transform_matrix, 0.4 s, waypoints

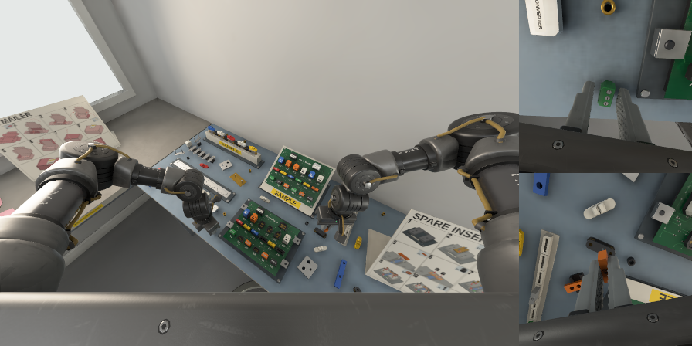R 363 -245 117, 0 0 -100, 0 100 0, 8. L 390 203 23, 0 0 -100, -70 -71 0, 27. Base. Head 0 52. Camera 125 -1 739, 62 0 -79, 0 -100 0
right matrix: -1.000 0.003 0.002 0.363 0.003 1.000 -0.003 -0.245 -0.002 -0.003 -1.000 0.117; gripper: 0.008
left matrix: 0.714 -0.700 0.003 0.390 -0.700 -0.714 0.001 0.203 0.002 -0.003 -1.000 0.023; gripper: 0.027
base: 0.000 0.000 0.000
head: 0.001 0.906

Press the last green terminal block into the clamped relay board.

right matrix: -0.785 -0.620 0.002 0.318 -0.620 0.785 -0.005 -0.130 0.001 -0.005 -1.000 0.117; gripper: 0.000
left matrix: 0.714 -0.700 0.004 0.390 -0.700 -0.714 -0.001 0.203 0.004 -0.002 -1.000 0.022
